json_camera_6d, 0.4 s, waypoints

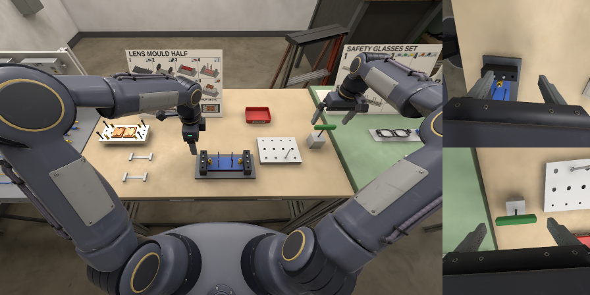R 416 -101 685, 0 57 82, -100 1 -1, 110. L -97 -21 661, -1 57 82, -1 -82 57, 81. Base. Head 0 55. Camera 656, 0 -57 -82
{"right": {"position": [0.416, -0.101, 0.685], "rotation": [0.009, 0.819, -0.573, -1.000, 0.007, -0.005], "gripper": 0.110}, "left": {"position": [-0.097, -0.021, 0.661], "rotation": [-1.000, 0.004, -0.011, -0.009, -0.820, 0.573], "gripper": 0.081}, "base": [0.000, 0.000, 0.000], "head": [0.000, 0.961]}

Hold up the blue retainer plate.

{"right": {"position": [0.415, -0.101, 0.684], "rotation": [0.009, 0.819, -0.574, -1.000, 0.007, -0.006], "gripper": 0.110}, "left": {"position": [-0.006, 0.007, 0.645], "rotation": [-1.000, 0.002, 0.000, -0.002, -0.820, 0.573], "gripper": 0.076}, "base": [0.000, 0.000, 0.000], "head": [0.000, 0.960]}
